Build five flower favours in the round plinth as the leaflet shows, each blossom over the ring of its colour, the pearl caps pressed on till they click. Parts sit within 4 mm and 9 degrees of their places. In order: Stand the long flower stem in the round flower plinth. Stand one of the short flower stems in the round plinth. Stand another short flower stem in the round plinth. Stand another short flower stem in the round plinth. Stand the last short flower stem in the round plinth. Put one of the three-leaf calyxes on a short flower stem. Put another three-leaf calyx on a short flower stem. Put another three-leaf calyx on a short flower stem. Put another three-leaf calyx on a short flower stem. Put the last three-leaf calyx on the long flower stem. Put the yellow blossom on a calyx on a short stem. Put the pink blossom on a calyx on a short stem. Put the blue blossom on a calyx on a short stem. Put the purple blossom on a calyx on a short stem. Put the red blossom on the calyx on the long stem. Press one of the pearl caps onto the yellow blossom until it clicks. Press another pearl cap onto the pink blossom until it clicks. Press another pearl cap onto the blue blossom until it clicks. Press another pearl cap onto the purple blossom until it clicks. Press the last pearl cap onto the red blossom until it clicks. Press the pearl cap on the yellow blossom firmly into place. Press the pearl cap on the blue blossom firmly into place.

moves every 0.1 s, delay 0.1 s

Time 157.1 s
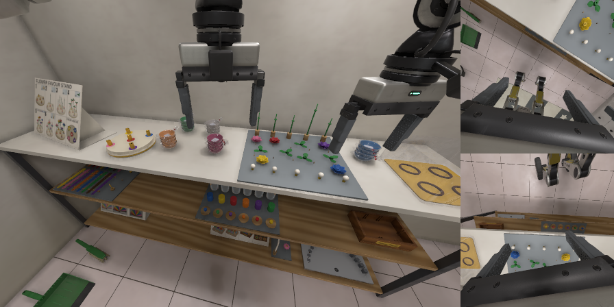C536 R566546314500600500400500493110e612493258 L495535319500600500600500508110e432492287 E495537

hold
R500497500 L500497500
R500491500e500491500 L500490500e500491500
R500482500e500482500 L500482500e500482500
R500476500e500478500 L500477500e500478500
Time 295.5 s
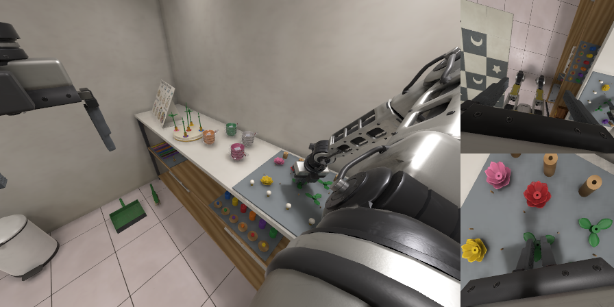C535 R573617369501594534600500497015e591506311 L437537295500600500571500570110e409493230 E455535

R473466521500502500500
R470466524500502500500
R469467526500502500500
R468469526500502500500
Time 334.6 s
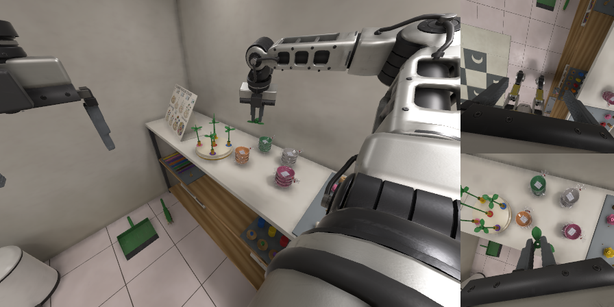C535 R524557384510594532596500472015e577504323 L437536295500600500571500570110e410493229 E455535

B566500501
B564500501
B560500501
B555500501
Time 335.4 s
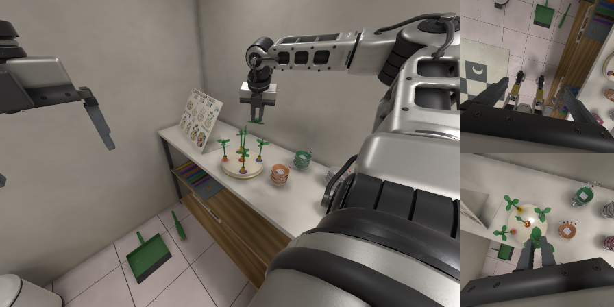C535 R524556384510594533596500472015e577504323 L437536295500600500571500570110e410493229 E455535

B518500501
B509500500
hold
hold
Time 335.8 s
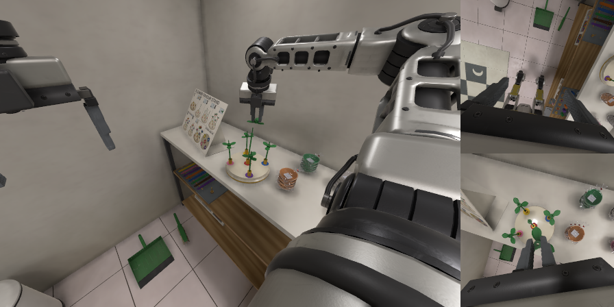C535 R524556384510594533596500472015e577504323 L437536295500600500571500570110e410493230 E455535

R501500500
hold
hold
hold
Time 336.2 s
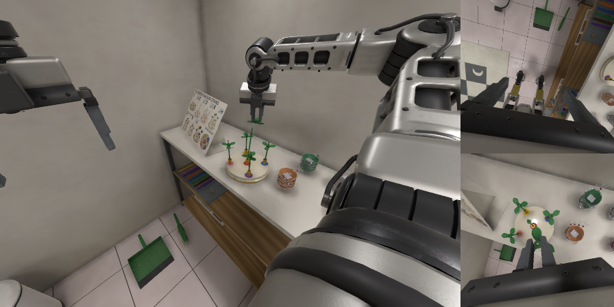C535 R524556384510594533596500472015e577504323 L437536295500600500571500570110e410493230 E455535

R501500500
R504501498500497500500
R508503496500494500500
R509508496500493500500
R507513496500495500500
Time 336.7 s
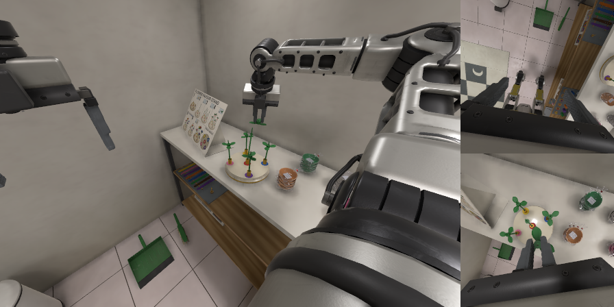C535 R527558383507594534598500479015e581508322 L437536295500600500571500570110e409493230 E455535

R503513498500497500500
R501510500
R500507500
R500505500
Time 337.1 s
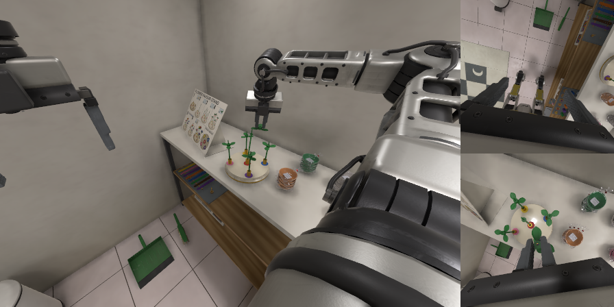C535 R528563383506594534598500481015e583512322 L437536295500600500571500570110e410493230 E455535

R500503500
R500502500
hold
hold
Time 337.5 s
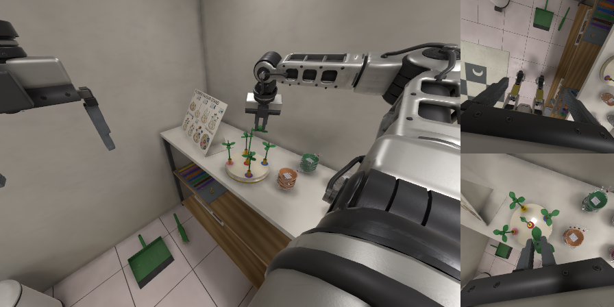C535 R528564383506594534598500481015e583513322 L437536295500600500571500570110e410493230 E455535

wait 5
R500500499
hold
hold
R501500500
hold
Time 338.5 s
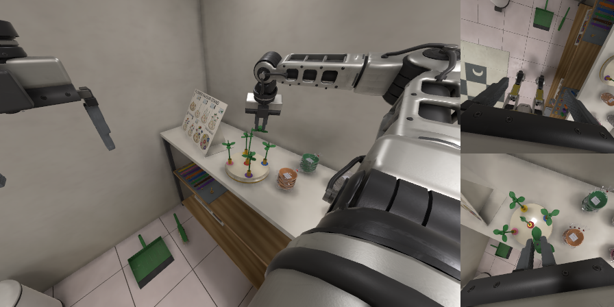C535 R528564382506594534598500481015e584513322 L437536295500600500571500570110e410493230 E455535

R500500501
R498500508
R496500517
R495500523
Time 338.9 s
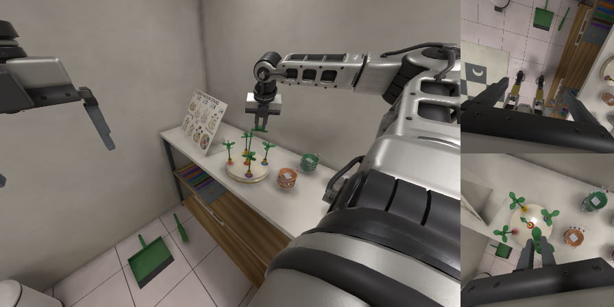C535 R527564385506594534598500481015e581510324 L437536295500600500571500570110e410493230 E455535

R494500525500500500500
R493501525
R494502523
R495505518
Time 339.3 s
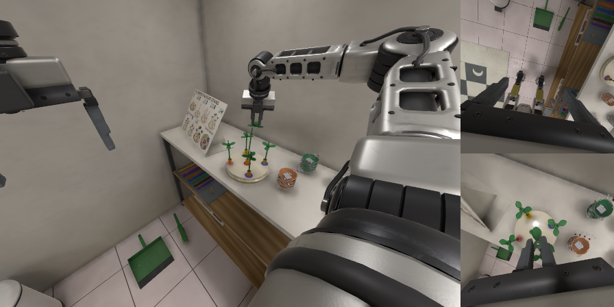C535 R525564396507594533598500481015e572506328 L437536295500600500571500570110e410493230 E455535

R497507513
R499507507
R500505502
R500504500
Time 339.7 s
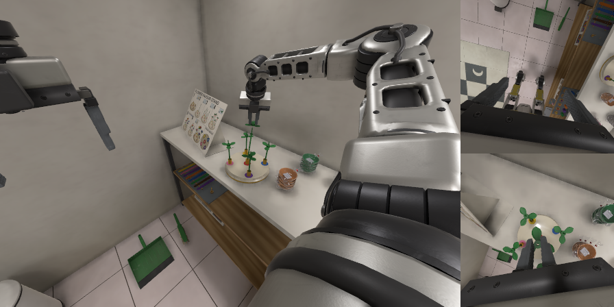C535 R524567400506594533598500481015e569506329 L437536295500600500571500570110e410493230 E455535

R500504499
R500505499
R500506500
R498509499
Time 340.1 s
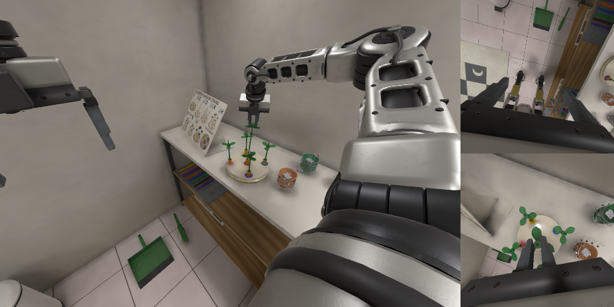C535 R524569400506594534598500481015e569506330 L437536295500600500571500570110e410493230 E455535

R496513498
R494515497
R494513496
R496508498
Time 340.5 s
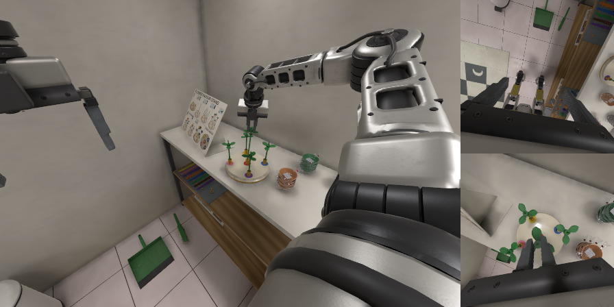C535 R522575399506594533598500481015e567507331 L437536295500600500571500570110e410493230 E455535

R499504500
R500501500
hold
hold
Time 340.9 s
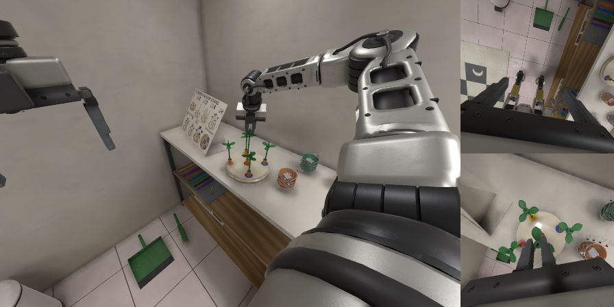C535 R521576399506594534598500481015e567507331 L437536295500600500571500570110e410493230 E455535

hold
R500500500500500500516
hold
hold
hold
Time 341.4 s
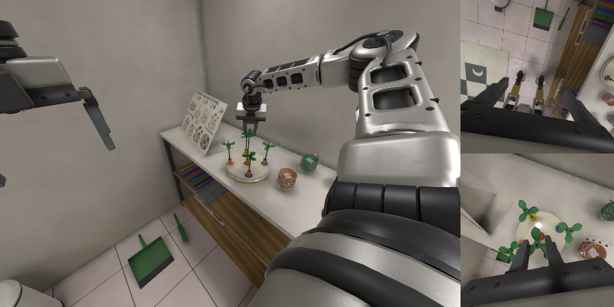C535 R521576399506594534598500481030e567507331 L437536295500600500571500570110e410493230 E455535

R500496500
R500488500
R500478500500499500500
R500470500499498500500
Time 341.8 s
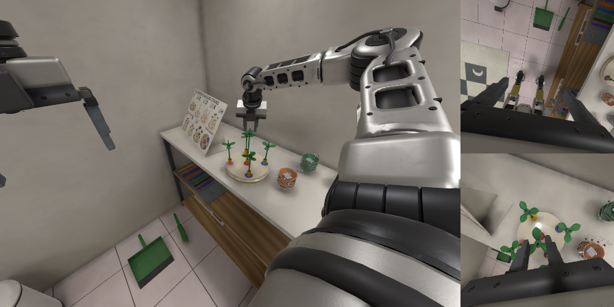C535 R521571399506594534598500482031e568506330 L437536295500600500571500570110e410493230 E455535

R499474500498496500533
R499486500498495500500
R500496500498496500500
hold
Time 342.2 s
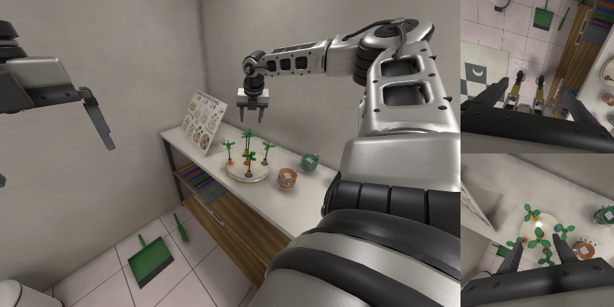C535 R521563399504595531599500488064e568504329 L437536295500600500571500570110e410493230 E455535

R500501500
hold
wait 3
B498500500
B491500500
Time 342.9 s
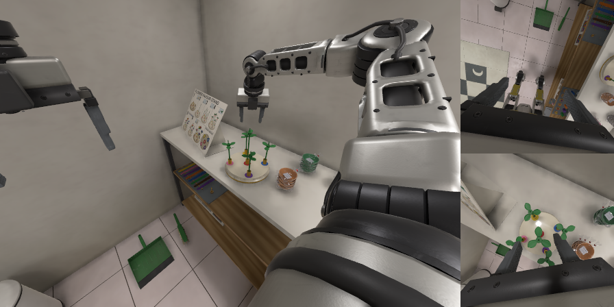C535 R521564399504595531599500488064e568504329 L437536295500600500571500570110e410493229 E455535

B482500500
B473500499
B465500499
B457500499
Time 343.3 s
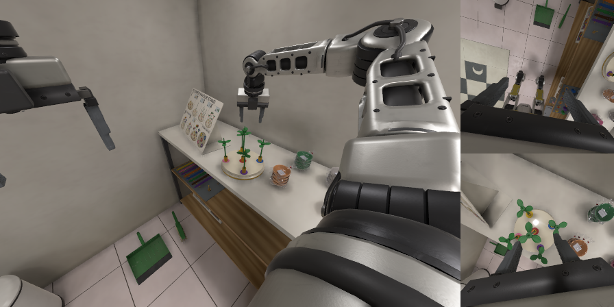C535 R521564399504595531599500488064e568504329 L437536295500600500571500570110e410493229 E455535

B450500499
B444500499
B439500499
B436500499
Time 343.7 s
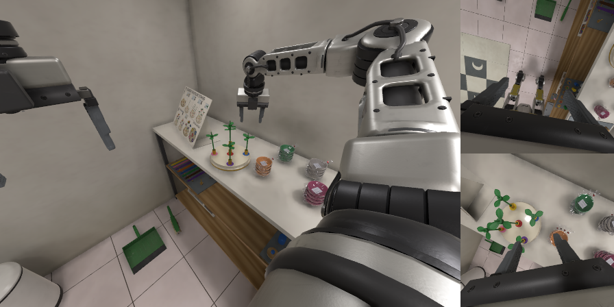C535 R521564399504595531599500488064e568504329 L437536295500600500571500570110e410493229 E455535

B434500499
B432500499
B432500498
B433500498
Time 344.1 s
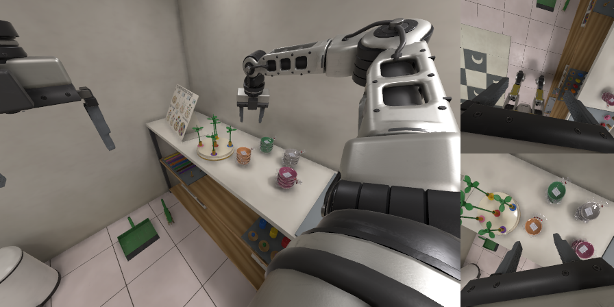C535 R521564399504595531599500488064e568504329 L437536295500600500571500570110e410493230 E455535

B436500499
B440500499
B444500499
B450500499
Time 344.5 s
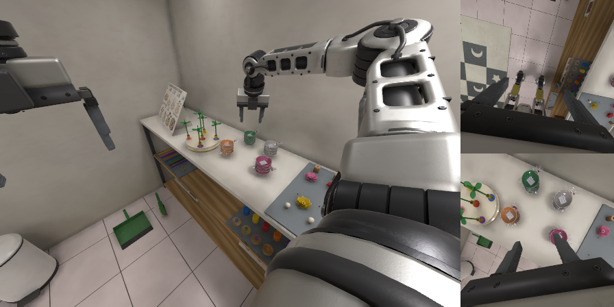C535 R521564399504595531599500488064e568504329 L437536295500600500571500570110e410493230 E455535

B457500499
B465500499
B473500500
B482500500
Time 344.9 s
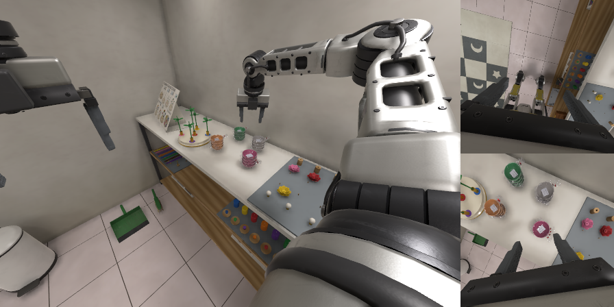C535 R521564399504595531599500488064e567504329 L437536295500600500571500570110e409493230 E455535

B491500500
hold
hold
hold
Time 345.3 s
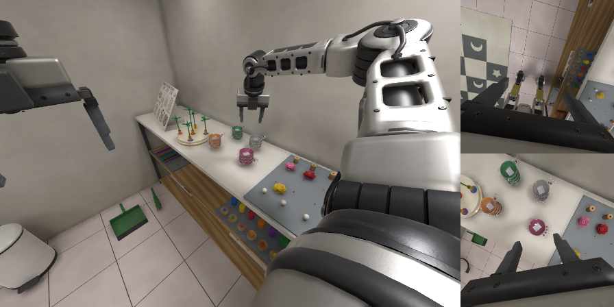C535 R521564399504595531599500488064e568504329 L437536295500600500571500570110e410493229 E455535

hold
R501501499
R506507493499498500500
R512514485498495500500
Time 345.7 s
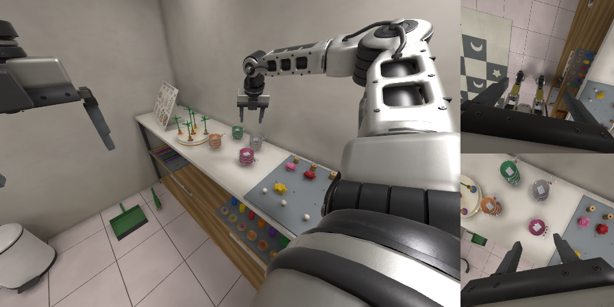C535 R522565398504595530599500489064e570505329 L437536295500600500571500570110e410493230 E455535

R518522478497492500500
R522527473496491500500
R518523476497492500500e532544491
R508516483498493499500e516523494
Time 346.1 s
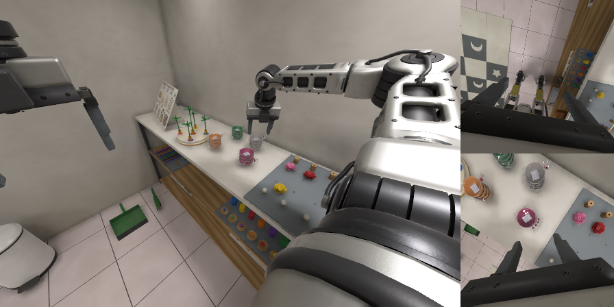C535 R530575387500596527600500502064e584520324 L437536295500600500571500570110e409493230 E455535

R505513487498495499500e499470490
R510510489498497499500e496455487
R513508489499498500500e502477489
R511511489498497500500
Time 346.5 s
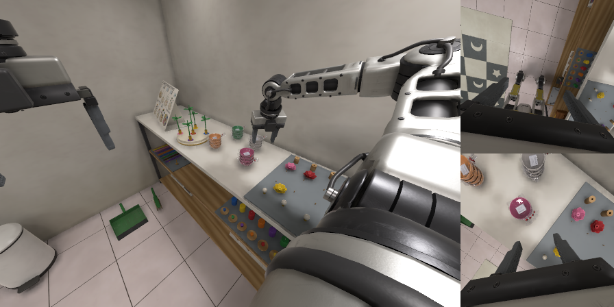C535 R534580382499597524600499508064e585509320 L437536295500600500571500570110e410493230 E455535

R515518482497494500500
R521527473496491500500
R524531469496490500500
R525533469496490499500
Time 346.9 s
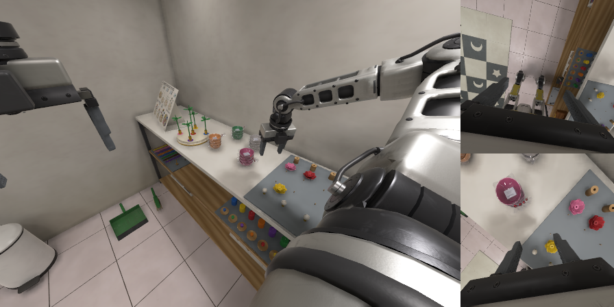C535 R542591372496598519598500520064e589506314 L437536295500600500571500570110e409493230 E455535

R523533472496491499500
R520532475496492499500
R514530481497494500500
R509526488499496500500
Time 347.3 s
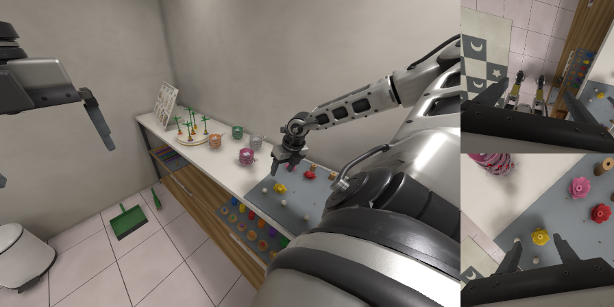C535 R550605361495599514595500532064e590505311 L437536295500600500571500570110e409493230 E455535

R505520495
R501513498
R500508500
R500506500
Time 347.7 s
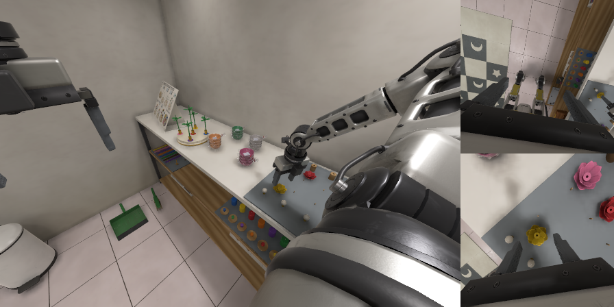C535 R551612359495599514594500533064e590508313 L437536295500600500571500570110e410493230 E455535

R500504500
hold
hold
R500500500
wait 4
R499500501
hold
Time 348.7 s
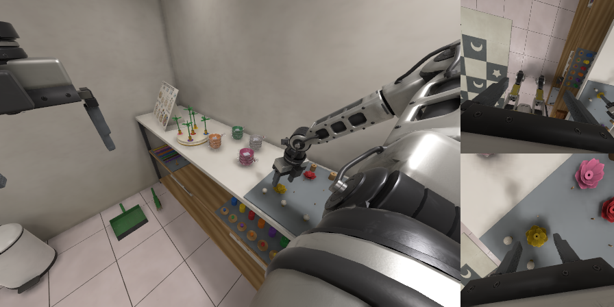C535 R551613359495599514594500533064e590508314 L437536295500600500571500570110e409493230 E455535

hold
R499510500499499500500
R498519500
R499522500
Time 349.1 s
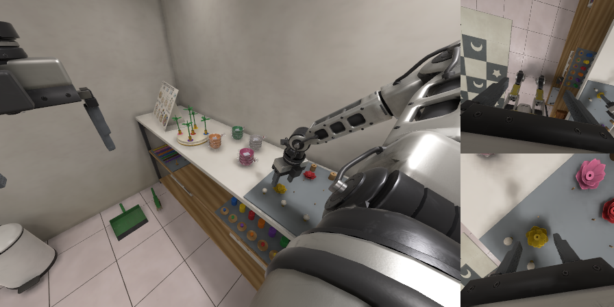C535 R551616359495599513594500534064e589512316 L437536295500600500571500570110e410493230 E455535

R500520500
R500513499
R500505500
hold
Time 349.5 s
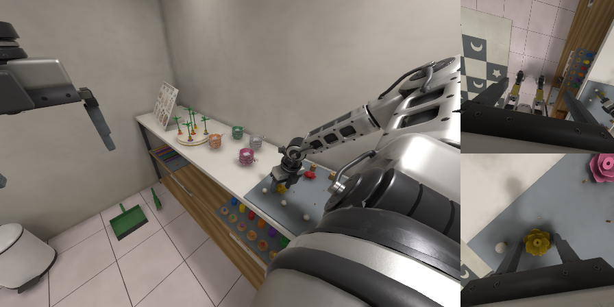C535 R551623359495599513594500534064e589516318 L437536295500600500571500570110e409493230 E455535

hold
R500500500500500500460
R500500500500500500460
R500500500500500500460
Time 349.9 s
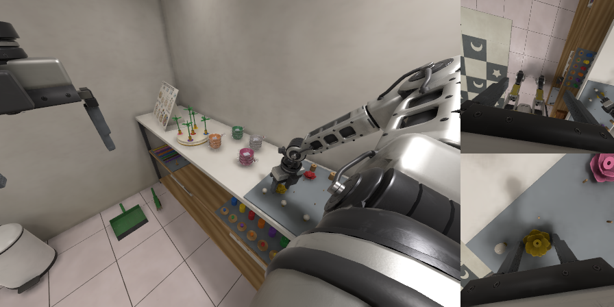C535 R551623359495599513594500534048e589516318 L437536295500600500571500570110e409493230 E455535

R500500500500500500490
R500498500500500500490
R498489502500500500490
R496477505500502500500
R492465511500505500500
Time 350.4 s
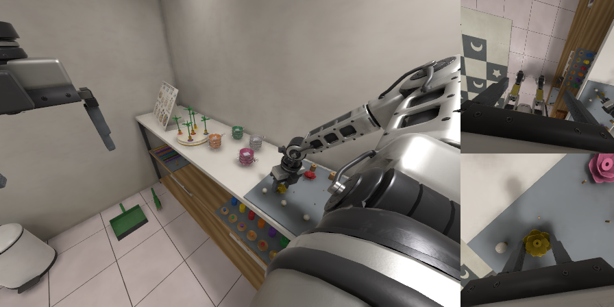C535 R550619360495599513594500533047e589513317 L437536295500600500571500570110e409493230 E455535

R487457517500508500500
R485454522500509500500
R484454524500510500500
R482455525500511500500
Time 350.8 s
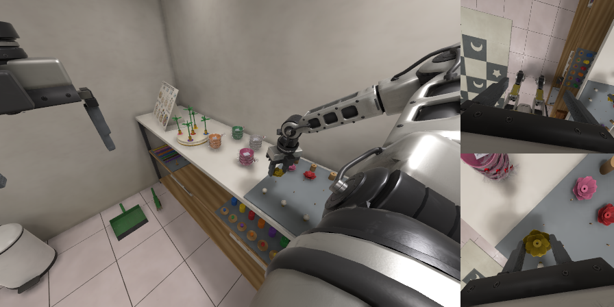C535 R545600368497599514598500522047e589510315 L437536295500600500571500570110e410493230 E455535

R482456525500511500500
R483460523500510500500
R486464520500509499500
R487465520500509499500e486503514
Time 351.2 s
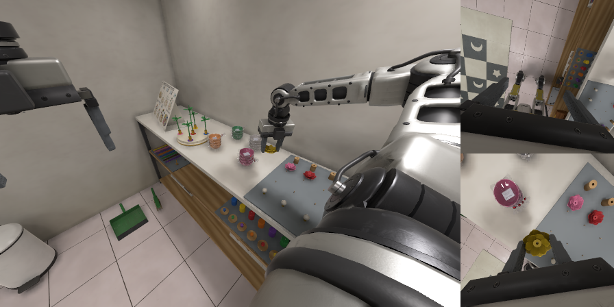C535 R537581378499599514600500506047e587517321 L437536295500600500571500570110e410493230 E455535

R487463521500509500500e478482512
R485464520500508500500
R486471516501506501500
R490481511501504501500
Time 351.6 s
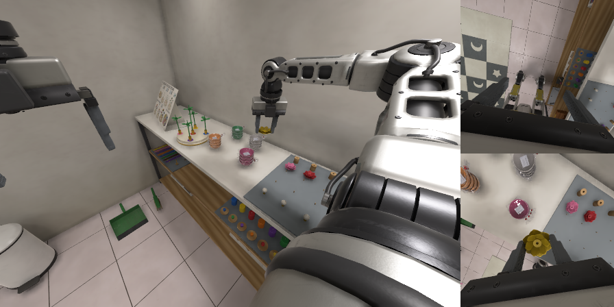C535 R531566387502599513600499493047e577507325 L437536295500600500571500570110e410493230 E455535

R496491506
hold
R500500500500500500500
hold
B501500500
